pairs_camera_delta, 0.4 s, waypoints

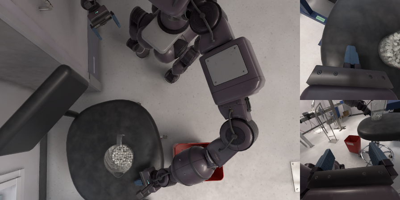R -192 -324 926, 55 83 -5, -83 55 -2, 94. L -50 374 915, -69 36 63, -35 -92 14, 0. Camera 1695, 0 -15 -99

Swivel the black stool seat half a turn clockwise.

R: position x=+0 y=+1 z=+1 rotation rx=+0.1 ry=+0.1 rz=+0.0 | L: position x=-36 y=+25 z=+4 rotation rx=-0.4 ry=+0.5 rz=+5.8
